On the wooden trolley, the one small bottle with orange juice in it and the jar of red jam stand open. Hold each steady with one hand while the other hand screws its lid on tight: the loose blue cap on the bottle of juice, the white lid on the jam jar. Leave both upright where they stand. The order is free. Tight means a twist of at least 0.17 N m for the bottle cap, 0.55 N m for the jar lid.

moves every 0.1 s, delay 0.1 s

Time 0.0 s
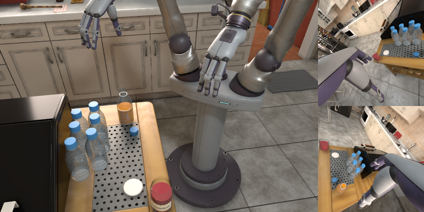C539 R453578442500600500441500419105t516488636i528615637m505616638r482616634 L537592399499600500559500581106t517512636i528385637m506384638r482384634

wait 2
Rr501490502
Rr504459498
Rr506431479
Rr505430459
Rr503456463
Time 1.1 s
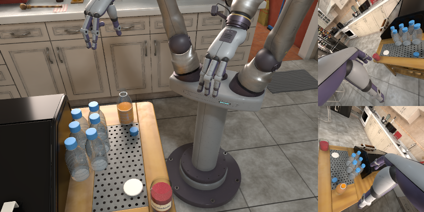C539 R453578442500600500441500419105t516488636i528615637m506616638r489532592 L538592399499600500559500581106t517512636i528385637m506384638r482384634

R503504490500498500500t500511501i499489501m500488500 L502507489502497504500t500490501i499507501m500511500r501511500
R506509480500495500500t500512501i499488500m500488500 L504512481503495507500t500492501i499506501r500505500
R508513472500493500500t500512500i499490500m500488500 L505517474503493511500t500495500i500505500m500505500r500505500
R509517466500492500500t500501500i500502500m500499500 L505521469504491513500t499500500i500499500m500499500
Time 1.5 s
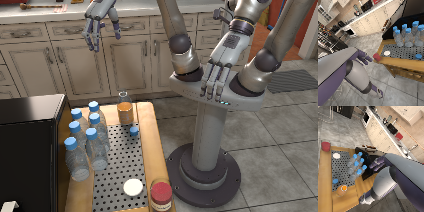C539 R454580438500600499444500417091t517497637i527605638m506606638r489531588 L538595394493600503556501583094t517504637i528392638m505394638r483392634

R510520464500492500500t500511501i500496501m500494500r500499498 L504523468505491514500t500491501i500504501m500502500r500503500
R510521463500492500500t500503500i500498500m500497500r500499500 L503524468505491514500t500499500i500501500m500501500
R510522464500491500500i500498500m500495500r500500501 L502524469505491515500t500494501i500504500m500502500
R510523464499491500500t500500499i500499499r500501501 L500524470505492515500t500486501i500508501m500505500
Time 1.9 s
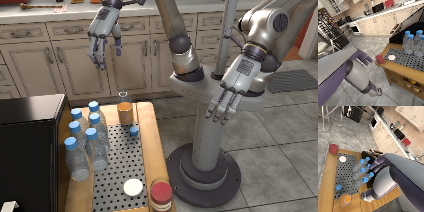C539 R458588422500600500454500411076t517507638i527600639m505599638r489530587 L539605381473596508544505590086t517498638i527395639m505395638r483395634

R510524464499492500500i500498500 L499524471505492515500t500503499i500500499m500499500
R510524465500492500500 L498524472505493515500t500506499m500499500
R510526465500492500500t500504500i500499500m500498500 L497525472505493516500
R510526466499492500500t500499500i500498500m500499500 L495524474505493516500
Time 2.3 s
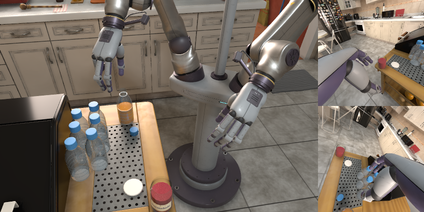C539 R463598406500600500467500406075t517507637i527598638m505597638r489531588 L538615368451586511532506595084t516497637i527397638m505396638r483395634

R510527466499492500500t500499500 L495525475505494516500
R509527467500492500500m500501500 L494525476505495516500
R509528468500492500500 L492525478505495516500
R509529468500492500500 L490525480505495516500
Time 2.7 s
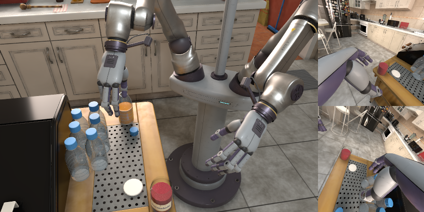C539 R467610392500600500478500402073t517507637i527597638m506596638r489531588 L534626358431571512522505597089t516501637i527396638m505395638r483395634

R509528468499493500500 L489525481505496516500
R509529468499493500500 L487525482505496517500
R509530469500493500500 L486525484504497517500
R508531470500493500500 L486525485504497517500
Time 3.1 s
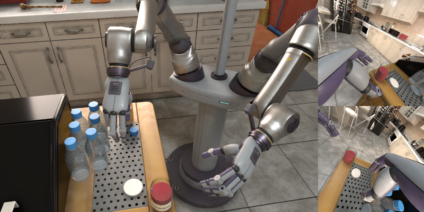C539 R471622377500600500490500401074t517506637i527597638m505597638r489531588 L528636349415551512515502599089t516501637i527396638m506395638r483395634

R508531470499493500500 L485525486504497517500
R508530471499493500500 L483524489503498517500
R507529473500494500500 L483523490502499517500
R506524478500495500500 L484519492502499515500
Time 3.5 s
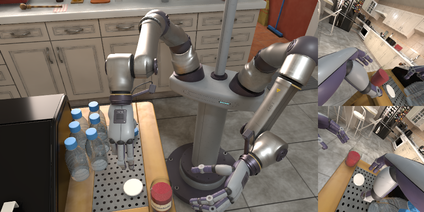C539 R475635364500600500501500400074t517506637i527597638m506597638r489531588 L521645343404527511512500599089t516501637i527396638m506395638r483395634

R504518485500496500500 L488514495501499511500
R502510492 L493508498500499506500
R501504496 L497504499
R501500499
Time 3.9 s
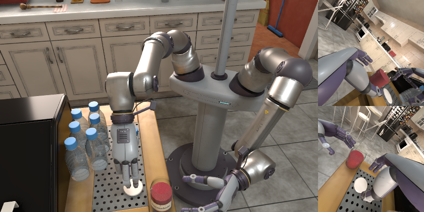C539 R476644357500600501507501400074t517506637i527597638m505597638r489531588 L516651341401511511511500599089t516501637i527396638m505395638r483395634

hold
hold
R499506499 L494500500
R498515499 L485500499
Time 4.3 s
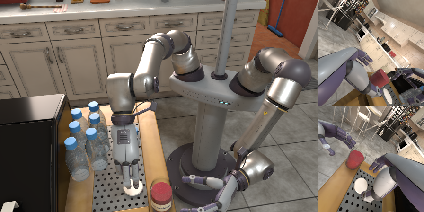C539 R477644357500600500506500400074t517506637i527597638m506597638r489531588 L516651341401511511511500599089t516501637i527396638m506395638r483395634

R498525499 L476500500
R499530499 L470500501
R500529499 L468500502
R500523500 L469500503
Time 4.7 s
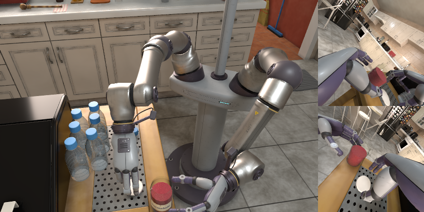C539 R476653356500600501506501400074t517506637i527597638m505597638r489531588 L506651341401511511511500599089t516501637i527396638m505395638r483395634

R500514500 L474500503
L480501502
R500501500 L488500501
hold
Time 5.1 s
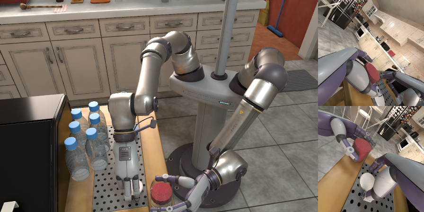C539 R476660356500600500506500400074t517506637i527597638m505597638r489531588 L495651342401511511511500599089t516501637i527396638m505395638r483395634

hold
hold
R500501500
R500504500
R500506500
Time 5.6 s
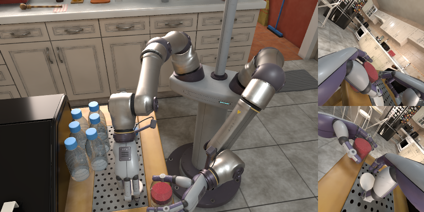C539 R476660356500600500506500400074t517506637i527597638m506597638r489531588 L494651342401511511511500599089t516501637i527396638m505395638r483395634

R500500500
hold
hold
hold
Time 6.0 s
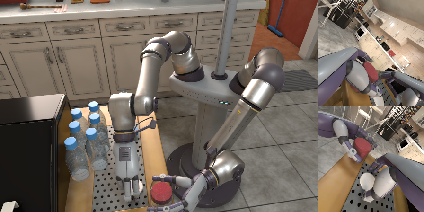C539 R476660356500600500506500400074t517506637i527596638m505597638r489531588 L494651342401511511511500599089t516501637i527396638m506395638r483395634

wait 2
Rt500502500m500498500 Lt500499500i500503500m500502500r500502500
R500499500t500506500i500497499m500495500 Lt500496500i499506500m500505500r500505500
Li499506500
Rt500505500i500497500m500495500 Lt500496500i499506500m500505500r500505500
Rt500505500i499495500m500495500 Lt500496500i499506500m500505500r500505500
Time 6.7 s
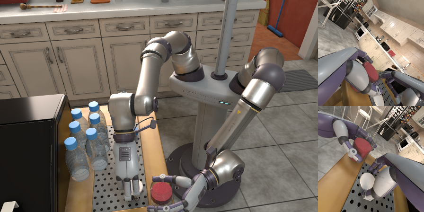C539 R476660356500600500506500400065t517511637i526594638m506593638r489531588 L494651342401511511511500599081t517498637i527401638m506400638r484399634

Ri499494500m500495500 Li499506500m500505500r500505500
Rt500504500m500495500 Lt500496500i499506500m500505500r500505500
Rt500504500i500495500m500495500 Lt500496500i499506500m500505500r500505500
Ri500495500m500495500 Li499505500m500505500r500505500
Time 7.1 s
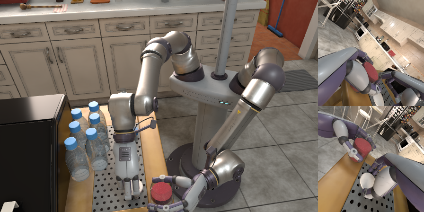C539 R476660356500600500506500400055t517516637i526588638m506587638r489531588 L494651342401511511511500599070t517494637i526408638m506406638r484405634

Rt500504500i500495500m500495500 Lt500496500i500505500m500505500r500505500
Rt500504500i500495500m500495500 Lt500496500i500505500m500505500r500505500
Rt500499500i500495500m500500499 Lt500496500i500505500m500505500r500505500
Ri500496500 Lt500496500i500505500m500505500r500505500
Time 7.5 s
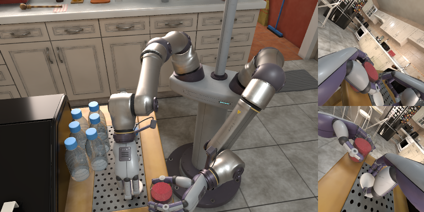C539 R476660356500600500506500400047t517519637i525582638m505582638r489531588 L494651342401511511511500599060t517489637i526415638m506412638r485411634

Ri500495500m500502500 Lt500496500i500505500m500505500r500505500
Rt500504500i500499500m500497500r500499499 Lt500496500i500505500m500505500r500505500
Rt500508499i500499499m500495499r500499496 Lt500496500i500504500m500505500r500505500
Rt500510499i500499499m500494499r500498495 Lt500495500i500504500m500505500r500505500
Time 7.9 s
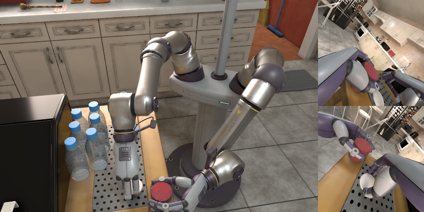C539 R476660356500600500506500400047t517517637i525579638m505582638r489531588 L494651342401511511511500599049t517485637i525420638m505418638r485417634

Rt500510499i500496499m500495499r500499495 Lt500501500i500499500m500505500r500505500
Rt501508499r500499495 Lt500501500m500505500r500505500
Rt501509499i500496500m500496499r500499495 Lm500505500r500500499
Rt501510499m500495499r500499495 Lt500493499i500503499m500501499r500501500
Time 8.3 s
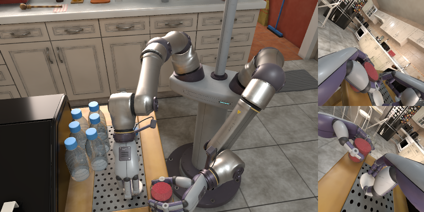C539 R476660356500600500506500400040t517522637i525577637m505579637r489529581 L494651342401511511511500599048t516486637i525420638m506423638r486421634

Rt501511498i500497500r500499495 Lt501478497i499511498m500504498r500503499
Rr500499495 Lt502467493i499517496m500508497
Ri500496499r500499495 Lt503466491i499518495m500511496r500506499
Rr500500495 Li498519495m500513496r501507498
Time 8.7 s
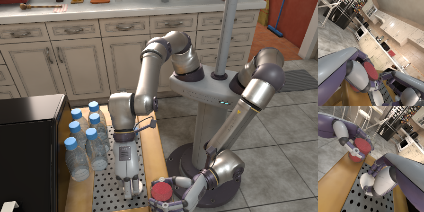C539 R476660356500600500506500400039t517522637i525577638m506579637r489528575 L494651342401511511511500599040t517480636i525423637m506423638r486420634

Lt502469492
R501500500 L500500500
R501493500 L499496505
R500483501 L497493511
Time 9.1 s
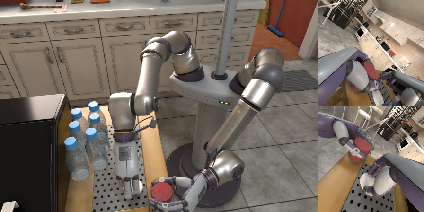C539 R476660356500600500506500400039t517523637i525577637m506579637r489528571 L494651342401511511511500599039t517479636i525424637m505424638r486421634

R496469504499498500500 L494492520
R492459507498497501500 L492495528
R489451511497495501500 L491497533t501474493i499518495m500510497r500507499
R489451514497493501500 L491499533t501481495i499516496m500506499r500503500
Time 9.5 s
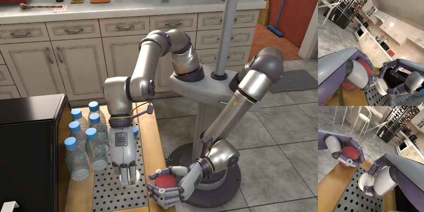C539 R474645358499600498510498400039t517523637i525578637m506580638r489528571 L491649352401511510510500599015t517465633i524432635m505434635r486425632

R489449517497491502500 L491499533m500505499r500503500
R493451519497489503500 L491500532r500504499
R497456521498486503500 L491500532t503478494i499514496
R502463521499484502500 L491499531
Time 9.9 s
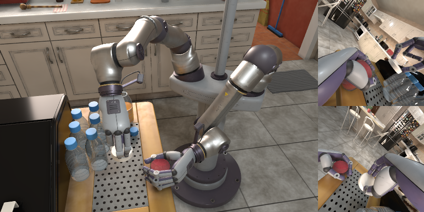C539 R470623366495600492525494403039t517523637i525578637m506580638r489528571 L487649366401511510510500599017t516467634i524433636m505435635r486426633

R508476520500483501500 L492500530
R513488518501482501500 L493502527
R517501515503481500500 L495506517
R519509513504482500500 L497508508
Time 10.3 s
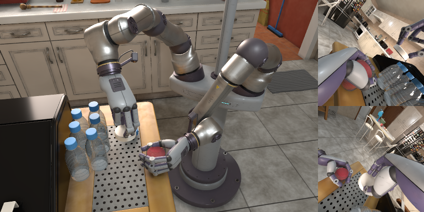C539 R474614374495599491549495413039t517523637i525578637m505580638r489528571 L484649379401510510510501599017t516467634i524433636m505435635r486427633

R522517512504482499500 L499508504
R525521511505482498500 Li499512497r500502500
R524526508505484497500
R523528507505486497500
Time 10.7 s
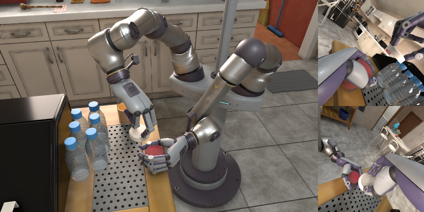C539 R484621379498600496571499430039t517523637i525578637m505580638r489528571 L483650380401511511511501599017t518467635i524432636m505435635r486428632

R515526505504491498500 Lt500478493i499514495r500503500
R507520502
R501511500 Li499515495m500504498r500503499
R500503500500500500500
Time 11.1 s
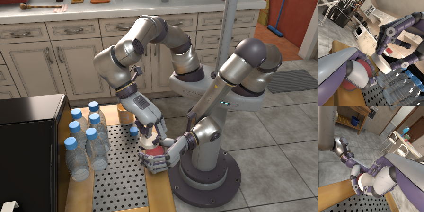C539 R489631381500600500578500438039t517523637i525578637m505580638r489528571 L483650380401511511511501599016t518466634i524432635m505435635r486428633

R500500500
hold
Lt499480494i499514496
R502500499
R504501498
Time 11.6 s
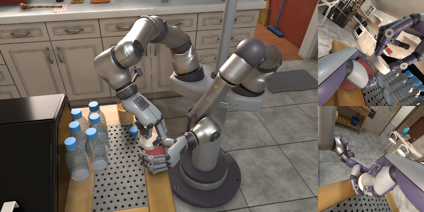C539 R490632381500600500578500438039t517523637i525578637m506580638r489528571 L483650380401511511511501599016t518467634i524432635m506435635r486428633

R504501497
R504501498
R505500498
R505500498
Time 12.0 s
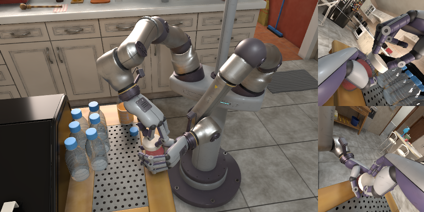C539 R491632380500600500578500438039t517523637i525578637m505580638r489528571 L483650380401511511511501599016t518467634i524432635m505435635r486428633

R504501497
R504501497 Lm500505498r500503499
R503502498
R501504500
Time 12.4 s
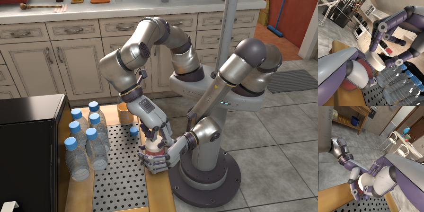C539 R493632379500600500578500438039t517523637i525578637m505580638r489528571 L483650380401511511511501599016t518467634i524432635m505435635r486428632

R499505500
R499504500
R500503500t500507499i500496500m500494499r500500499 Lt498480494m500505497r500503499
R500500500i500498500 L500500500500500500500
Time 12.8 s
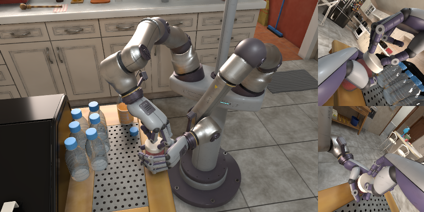C539 R494634379500600500578500438027t518532635i525574636m505577637r489528571 L483650380401511511511501599016t518467634i524432635m505436635r486429632

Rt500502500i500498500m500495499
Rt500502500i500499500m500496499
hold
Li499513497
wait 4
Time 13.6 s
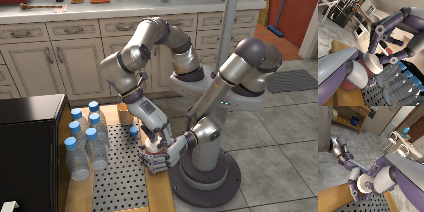C539 R494633379500600500578500438022t518535635i524572637m505575637r489528571 L483650380401511511511501599017t516468635i524433636m505436634r486429632

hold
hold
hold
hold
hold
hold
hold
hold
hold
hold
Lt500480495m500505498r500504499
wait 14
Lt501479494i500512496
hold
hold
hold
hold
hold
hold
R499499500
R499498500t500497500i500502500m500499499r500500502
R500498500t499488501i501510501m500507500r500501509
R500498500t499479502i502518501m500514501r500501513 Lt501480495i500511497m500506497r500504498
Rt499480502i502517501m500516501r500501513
